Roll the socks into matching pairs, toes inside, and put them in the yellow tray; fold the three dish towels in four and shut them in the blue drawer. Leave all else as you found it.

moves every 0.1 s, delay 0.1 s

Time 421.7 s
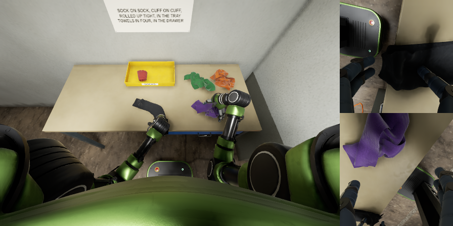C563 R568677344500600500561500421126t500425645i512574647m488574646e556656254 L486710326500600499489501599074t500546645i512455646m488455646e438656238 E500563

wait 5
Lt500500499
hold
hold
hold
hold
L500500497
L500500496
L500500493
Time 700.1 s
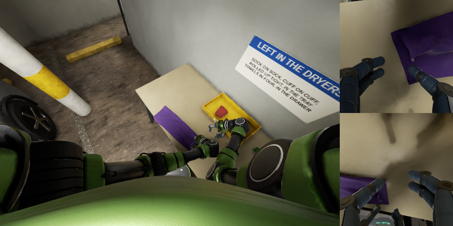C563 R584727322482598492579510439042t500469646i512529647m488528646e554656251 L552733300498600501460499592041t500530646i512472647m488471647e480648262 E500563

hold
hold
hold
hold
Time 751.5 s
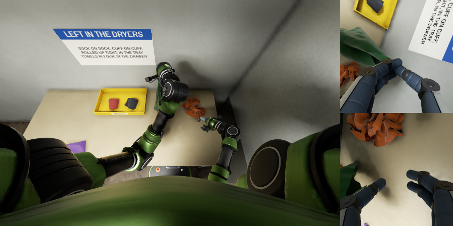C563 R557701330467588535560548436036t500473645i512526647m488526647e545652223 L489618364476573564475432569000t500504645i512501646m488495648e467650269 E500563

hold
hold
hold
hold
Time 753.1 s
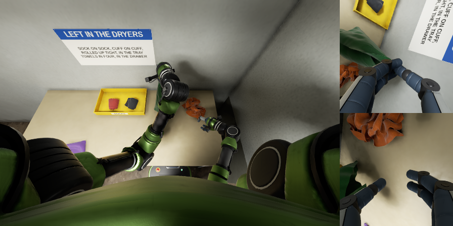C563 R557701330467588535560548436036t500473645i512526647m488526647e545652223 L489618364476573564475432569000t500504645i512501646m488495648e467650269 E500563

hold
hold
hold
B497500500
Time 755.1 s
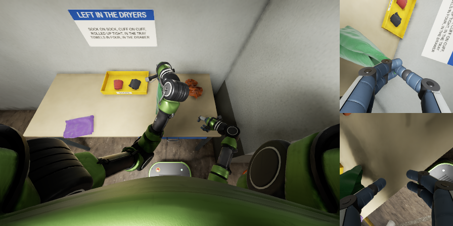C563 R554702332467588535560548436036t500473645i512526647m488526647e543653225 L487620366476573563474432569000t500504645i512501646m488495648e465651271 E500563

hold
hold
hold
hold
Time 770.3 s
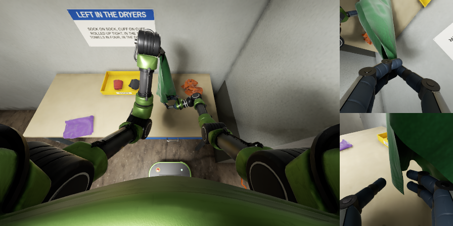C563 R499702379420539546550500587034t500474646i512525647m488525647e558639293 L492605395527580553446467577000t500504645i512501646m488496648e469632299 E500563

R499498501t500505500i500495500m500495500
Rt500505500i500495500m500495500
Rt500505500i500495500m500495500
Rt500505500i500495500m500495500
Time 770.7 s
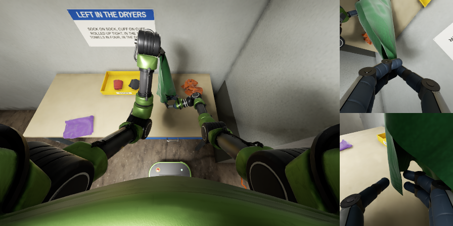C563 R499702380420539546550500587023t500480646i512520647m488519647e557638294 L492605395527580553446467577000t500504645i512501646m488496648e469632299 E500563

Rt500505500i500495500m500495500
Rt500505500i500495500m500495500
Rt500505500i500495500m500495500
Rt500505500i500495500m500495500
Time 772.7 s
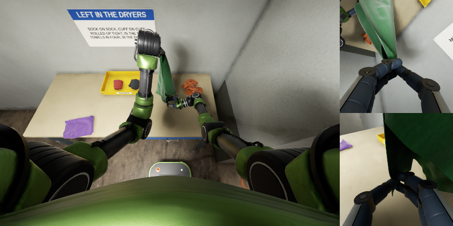C563 R499702380420539546550500587000t500496646i512504647m488503647e557638294 L492605395527580553446467578000t500504645i512501646m488496648e469632299 E500563

hold
hold
hold
hold
hold
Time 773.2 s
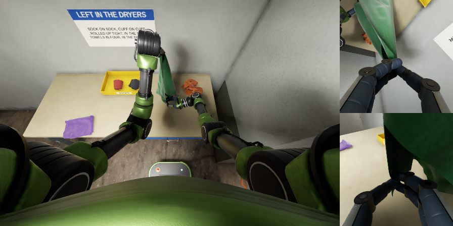C563 R499702380420539546550500587000t500496646i512504647m488503647e557638294 L492605395527580553446467578000t500504645i512501646m488496648e469632299 E500563

hold
hold
R505497497502500498500 L496499496500500501500
R510495494505500495500 L492499494501500503500
R518493491508500492500 L487500490501500505500
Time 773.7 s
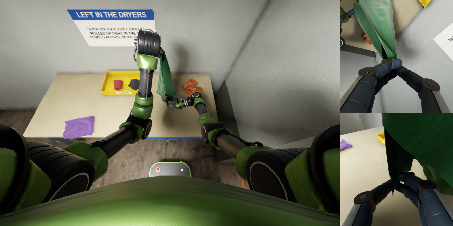C563 R500702380420539546549499587000t500496646i512504647m488503647e557638293 L492605395526581553447466578000t500504645i512501646m488496648e469632299 E500563

R524491488511501489500 L482501487501500506500
R530488486513501487500 L478502484501499507500
R533485485515501485500 L476504483501499508500
R534483486515501484500 L475505483502499509500
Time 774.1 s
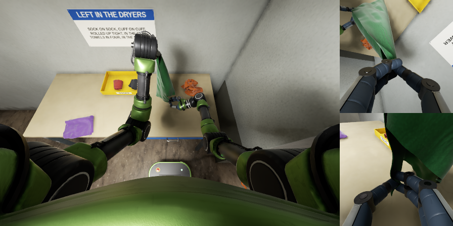C563 R507699376425542551549483586000t500496646i512504647m488503647e559644283 L487605391521581554449462577000t500504645i512501646m488496648e468634297 E500563

R534483487515501484500 L474506484502500509500
R534482488514501485500 L474508484501500508500
R534480488513501487500 L473509484501500508500
R534479489513501487500 L473511484501499507500
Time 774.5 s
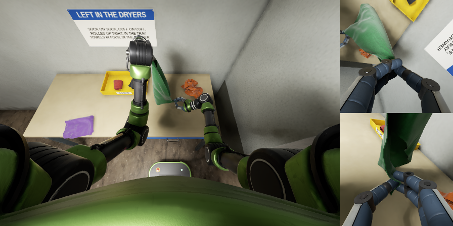C563 R518694373433546558545462581000t500497646i512503647m488503647e561648270 L479608387513582555452456576000t500504645i512501646m488496648e465638293 E500563

R534477490513501487500 L473514484501499507500
R533476490513501487500 L474515484501499507500
R531474491513501487500 L476518484501500507500
R530474491512501488500 L477518484501500507500
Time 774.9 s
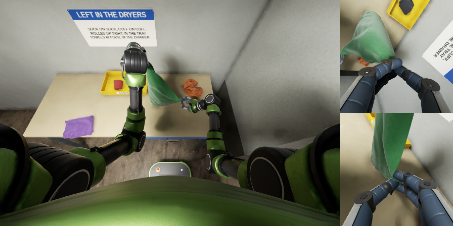C563 R529688370440546565539446574000t500497645i512503647m488503647e562650262 L470612382507582556455452575000t500504645i512501646m488496648e461641287 E500563

R528473491512501487500 L479519484501500507500
R526471491512500487500t500523486 L481521484501500507500
R525469491512501487500 L482523483501499508500
R523467492513501487500 L483525483501499508500
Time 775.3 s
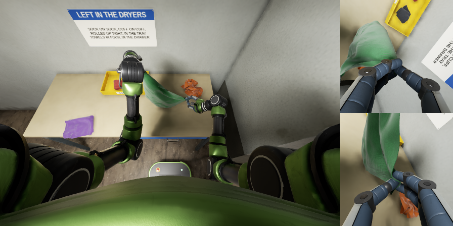C563 R532683369446545571531432566000t500497645i512502647m488503647e556656256 L458622378500582557458448575000t500504645i512501646m488496648e452650278 E500563

R523466492513501487500 L484526482501499508500
R521465492513501487500 L486527482501500507500
R520464491513500487500 L488528482502500507500
R518464491513500486500 L490528481502500507500
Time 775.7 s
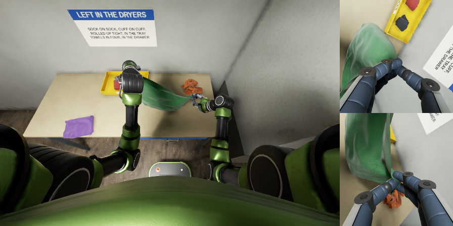C563 R546667366454541579520419555000t500497645i512502647m488503647e561652249 L458627372493581558463444574000t500504645i512501646m488496648e454650264 E500563

R517464491514501486500 L493528481502500508500
R515464490515501485500 L495527480501500509500
R514463489516501484500 L496527480501500509500
R512464489516501484500 L497526479501499509500
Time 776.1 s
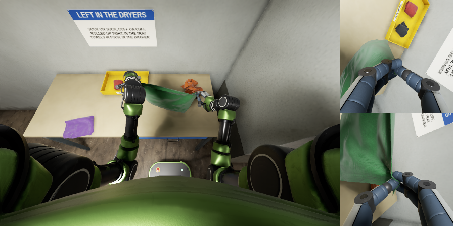C563 R545662365459536584509410543000t500498645i512502647m488503647e555656247 L451639368486579559467440573000t500504645i512501646m488495648e447656255 E500563

R511466489515501485500 L498525480501499508500
R509471490513501487500 L499521483501500507500
R507477492510501490500 L499517486501500506500
R504485495507501493500
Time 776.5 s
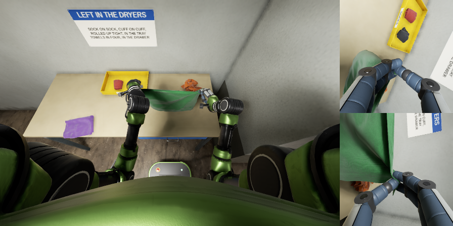C563 R548652362465529589495404529000t500497645i512502647m488503647e554656241 L450647362480577560472437572000t500504645i512501646m488496648e444656245 E500563

hold
hold
R501498499
R501499499500500500500 L498500499
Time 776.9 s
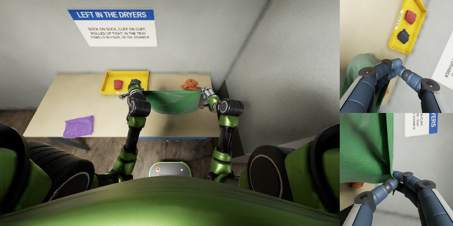C563 R549649362466526590490404525000t500497645i512502647m488503647e554656239 L450649361478577561473436572000t500504645i512501646m488496648e443656241 E500563

hold
hold
hold
B500502500
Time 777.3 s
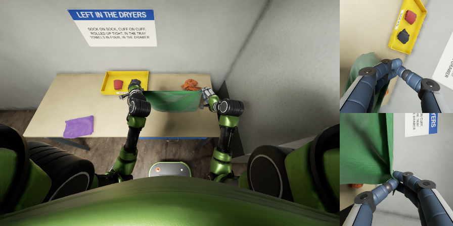C563 R548649361466527590490404525000t500497645i512502647m488503647e554656239 L450649361478577561473436572000t500504645i512501646m488496648e443656241 E500563

L498499499 B498509500
R501499499 B496519500
B494531500
B492541500
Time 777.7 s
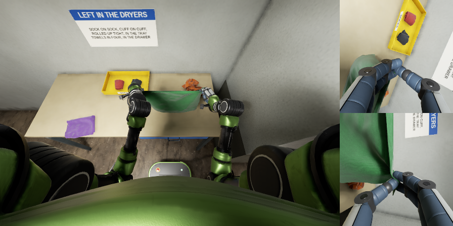C563 R544649360466526590491404525000t500497645i512502647m488503647e548656238 L446649360478576560474436572000t500504645i512501646m488496648e437656239 E500563

B490550500
B489557500
B489563499
B488566499
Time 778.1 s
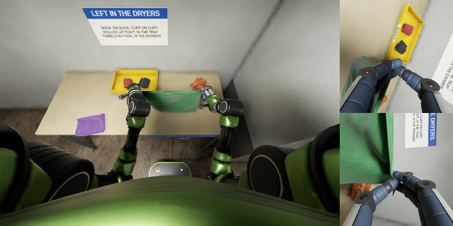C563 R539644359467527591491404525000t500497645i512502647m488503647e547651237 L441644360479577561474436572000t500504645i512501646m488496648e436651241 E500563

B487567499
B487567500
B487565500
B488561500
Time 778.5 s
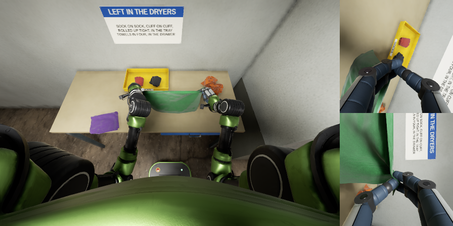C563 R546646362466527590490404525000t500497645i512502647m488503647e555653240 L448646362478577560473436572000t500504645i512501646m488496648e444653242 E500563

B489555500
B491548500
B493539500
B495529500
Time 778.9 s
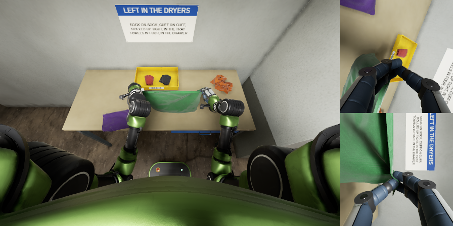C563 R550652358467527591490404525000t500497645i512502647m488503647e557660236 L451653358479577561474436572000t500504645i512501646m488496648e447660239 E500563

B497518500
hold
hold
hold
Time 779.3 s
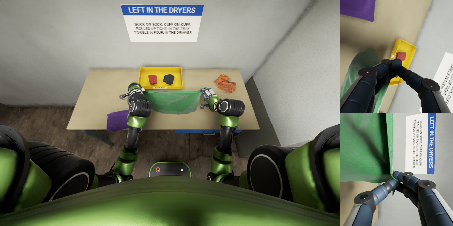C563 R553642360467527590490404525000t500497645i512502647m488503647e559649238 L455642360478577561473436572000t500504645i512501646m488496648e449649241 E500563

hold
hold
hold
hold
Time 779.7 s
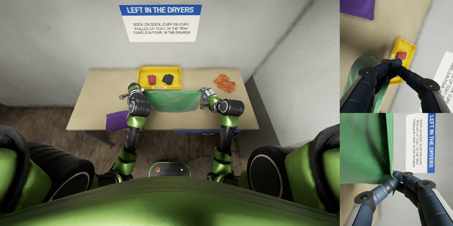C563 R550648362466527590491404525000t500497645i512502647m488503647e555655240 L452648362478577560473436572000t500504645i512501646m488496648e444655241 E500563

hold
hold
hold
R501499499 L501499499500500500500
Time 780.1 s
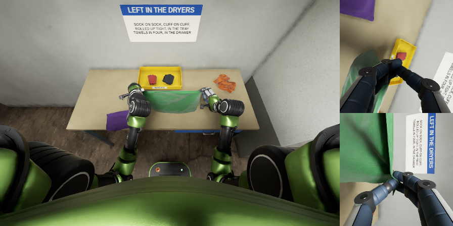C563 R552642360466527590490404525000t500497645i512502647m488503647e558649238 L454642360478577561474436572000t500504645i512501646m488496648e447649240 E500563

hold
hold
hold
R500500499
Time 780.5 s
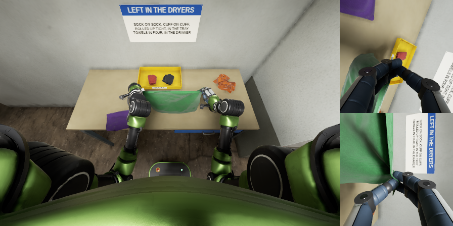C563 R550648362466527590490404525000t500497645i512502647m488503647e556655240 L452648362478577560473436572000t500504645i512501646m488496648e445655242 E500563

hold
hold
hold
hold
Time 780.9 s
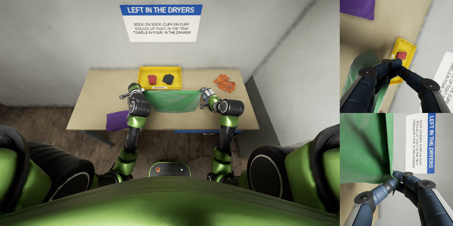C563 R550648362466527590490404525000t500497645i512502647m488503647e556655240 L453648362478577560473436572000t500504645i512501646m488496648e445655242 E500563

R500502494 L498502494
R500505489 L498505489
R500510481 L499509481
R500514475 L500511475
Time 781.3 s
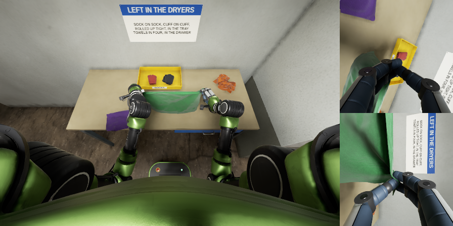C563 R550649361466527590490404525000t500497645i512502647m488503647e556655238 L452650360478577560473436572000t500504645i512501646m488496648e445655240 E500563

R499517470 L500515470
R499519468 L500517467
R499520467 L500519466
R499521467 L500519466
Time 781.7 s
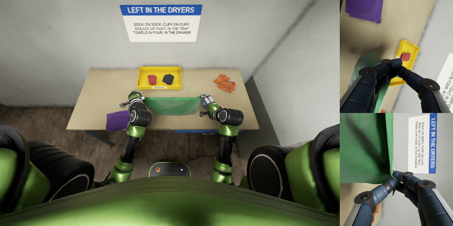C563 R550654352466527590490404525000t500497645i512502647m488503647e554654229 L453654352478577561473436572000t500504645i512501646m488496648e441654231 E500563

R500521468 L500520467
R500521468 L500520468
R500521469 L500520469
R500520470 L500520470
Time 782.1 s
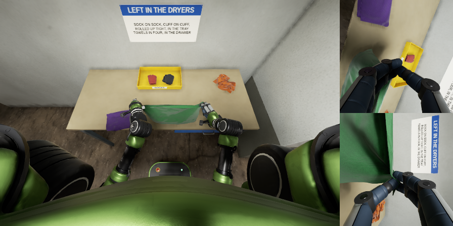C563 R550660343466527590491404525000t500497645i512502647m488503647e551650216 L453660342478576561473436572000t500504645i512501646m488496648e435651221 E500563

R500516477 L500520469
R500510485 L500520469
R500505493 L500515477
hold
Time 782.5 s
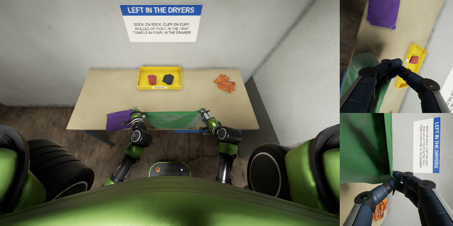C563 R550665336466527590491404525000t500497645i512502647m488503647e548646208 L453667333478576561473436572000t500504645i512501646m488496648e428647214 E500563

hold
hold
hold
L500500499
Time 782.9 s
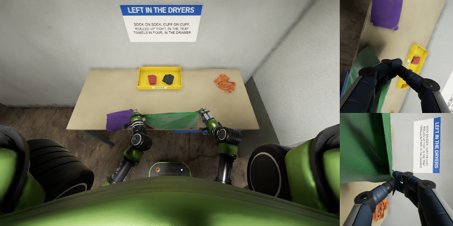C563 R550666336466527590491404525000t500497645i512502647m488503647e548646207 L453668330478577561473436572000t500504645i512501646m488496648e425646211 E500563

hold
hold
hold
hold
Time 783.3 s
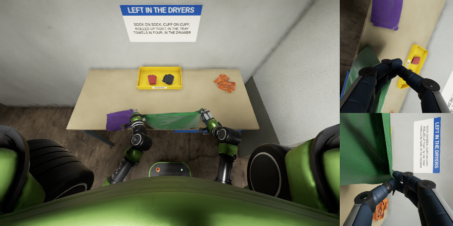C563 R550666336466527590491404525000t500497645i512502647m488503647e548646207 L453668330478577560473436572000t500504645i512501646m488496648e425646211 E500563

hold
hold
hold
hold
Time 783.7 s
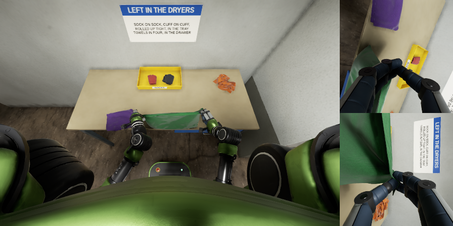C563 R550666336466527590491404525000t500497645i512502647m488503647e548646207 L453668330478577560473436572000t500504645i512501646m488496648e425646211 E500563

hold
hold
hold
hold
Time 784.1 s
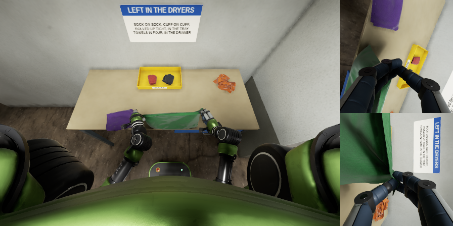C563 R550666336466527590491404525000t500497645i512502647m488503647e548646207 L453668330478577560473436572000t500504645i512501646m488495648e425646211 E500563

hold
B495500500
B482500500
B467500500
B459500500
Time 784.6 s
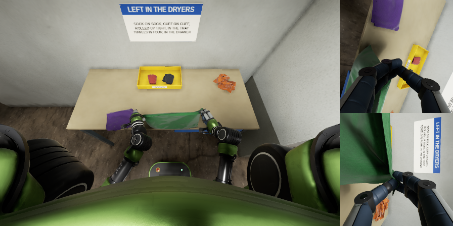C563 R550666335466527590491404525000t500497645i512502647m488503647e548646204 L453669329478577560473436572000t500504645i512501646m488495648e425646209 E500563

B461500501
B474500501
hold
hold
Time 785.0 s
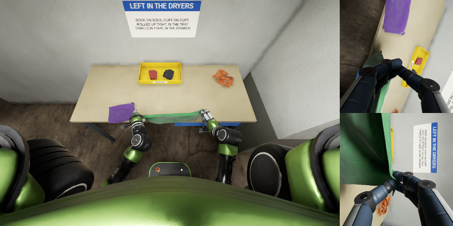C563 R546665330468526591491403524000t500497645i512502647m488503647e541646204 L449668327479576562475435572000t500504645i512501646m488495648e418646211 E500563

hold
hold
hold
hold
